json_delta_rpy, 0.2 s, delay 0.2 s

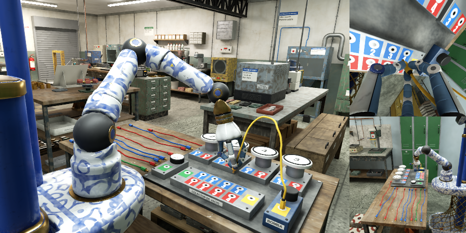R 433 -254 983, -1 -35 -94, -7 -93 35, 9, tips 0 -14 143, 10 4 144, -12 7 144. Base. Camera -307 -591 1363, 74 61 -26, 64 -77 3

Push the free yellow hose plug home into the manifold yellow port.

{"arm": {"position": {"x": -10.3, "y": -24.4, "z": -11.6}, "rotation": {"roll": -5.4, "pitch": 0.3, "yaw": 1.1}, "grip": 0.00}}
